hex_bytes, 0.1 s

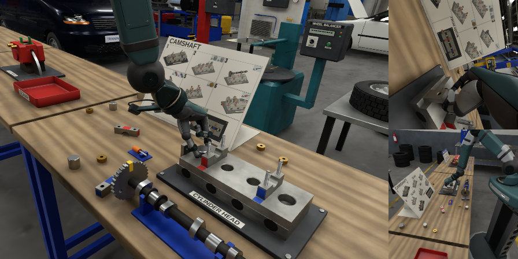R 44 352 594, 36 90 -27, 60 0 80, 17, tips 16 25 124, 15 69 126, 7 45 62. Base. Camera 1279, 3 45 89, 100 -7 0

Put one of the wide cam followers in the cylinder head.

800800800800800800C957FF7ED801801814802800800800800800800
